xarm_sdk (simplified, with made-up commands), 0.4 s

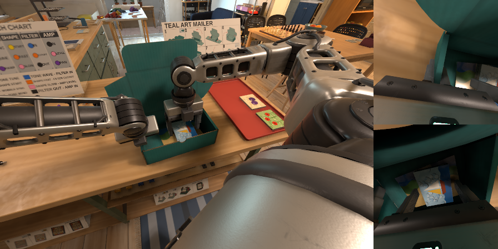R 355 -270 33, 0 0 -100, -37 -93 0, 89. L 430 -141 25, 45 -17 -87, -36 -93 -1, 9. Base. Head -42 46. Camera 100 -54 398, 52 -46 -72, -67 -74 0
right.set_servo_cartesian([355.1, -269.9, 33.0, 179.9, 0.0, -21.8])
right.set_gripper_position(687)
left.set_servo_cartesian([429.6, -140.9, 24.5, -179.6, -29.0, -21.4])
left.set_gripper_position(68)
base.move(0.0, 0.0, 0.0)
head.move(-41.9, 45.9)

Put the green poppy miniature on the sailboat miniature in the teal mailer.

right.set_servo_cartesian([353.6, -273.3, 65.8, 179.8, 0.0, -21.8])
left.set_servo_cartesian([429.5, -140.9, 25.0, -179.8, -29.0, -21.3])
left.set_gripper_position(0)
